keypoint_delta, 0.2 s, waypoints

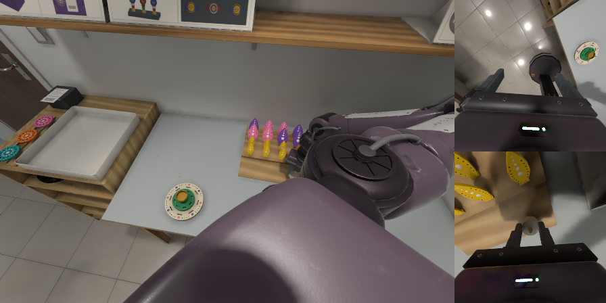R 292 672 377, 0 100 0, 87 0 -48, 35. L -463 295 -7, 0 100 0, 71 0 71, 110. Base. Head -45 54. Camera 718, 0 81 59, 100 0 0

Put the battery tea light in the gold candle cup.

R460490491528499481470499516 L499500500501500501501501501 B500500500 E500500
